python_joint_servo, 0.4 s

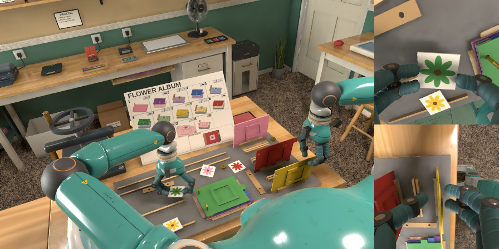R joints 86 94 -63 137 -76 85 64, 317 -274 1010, 1 1 -100, -100 1 -1, 22, tips 0 -20 146, 12 19 146, -12 19 146. L joints 101 59 -89 104 -76 80 -55, 428 156 935, -14 1 -99, -48 -88 6, 43, tips 0 32 130, 12 -28 131, -12 -28 131. Torso joints 470. Base. Camera -157 262 1638, 78 -23 -59, -35 -93 -10
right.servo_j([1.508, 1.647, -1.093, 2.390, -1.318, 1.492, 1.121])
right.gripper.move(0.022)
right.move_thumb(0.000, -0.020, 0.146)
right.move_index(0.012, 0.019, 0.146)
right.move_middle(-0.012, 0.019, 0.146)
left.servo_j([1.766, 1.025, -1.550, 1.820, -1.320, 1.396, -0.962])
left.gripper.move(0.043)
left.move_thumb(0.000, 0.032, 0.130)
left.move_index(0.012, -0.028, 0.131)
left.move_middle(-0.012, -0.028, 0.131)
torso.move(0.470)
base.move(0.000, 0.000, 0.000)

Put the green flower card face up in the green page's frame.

right.servo_j([1.510, 1.649, -1.091, 2.391, -1.317, 1.492, 1.121])
right.move_middle(-0.012, 0.018, 0.146)
left.servo_j([1.819, 0.993, -1.503, 1.869, -1.307, 1.431, -1.068])
left.gripper.move(0.028)
left.move_thumb(0.000, 0.026, 0.128)
left.move_index(0.012, -0.023, 0.129)
left.move_middle(-0.012, -0.023, 0.130)
